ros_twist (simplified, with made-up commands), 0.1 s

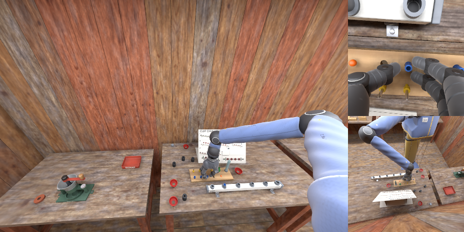R 622 -411 46, -1 0 -100, 18 98 0, 18, tips 0 -21 177, 15 20 178, -15 20 178. Base. Camera 145 -30 887, 85 -20 -50, -23 -97 0

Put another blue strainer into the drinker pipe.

twist: {linear: {x: -0.003, y: -0.004, z: -0.006}, angular: {x: 0.00, y: 0.00, z: 0.00}}
gripper: {position: 0.009}
thumb: {thumb_x: 0.000, thumb_y: 0.012, thumb_z: 0.000}
index: {index_x: 0.000, index_y: -0.010, index_z: 0.000}
middle: {middle_x: 0.000, middle_y: -0.012, middle_z: 0.000}
cmd_vel: {linear: {x: 0.000, y: 0.000}, angular: {z: 0.00}}
